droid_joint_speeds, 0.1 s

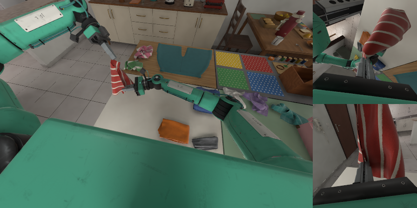R joints 59 3 -84 77 -45 35 100, 484 290 1013, -30 94 -18, 95 30 0, 2. L joints 98 64 -91 94 -41 93 -37, 524 311 1198, -34 -62 -71, 83 15 -53, 2. Torso joints 725. Base. Head 12 58. Camera 123 17 1501, 51 11 -85, 21 -98 0

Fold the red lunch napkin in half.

[0.26, 0.11, -0.25, 0.25, -0.09, -0.28, 0.34, 1.00, 0.06, 0.05, -0.04, 0.03, -0.04, 0.01, 0.26, 1.00, -0.006, 0.000, 0.000, 0.00, 0.00, 0.00]
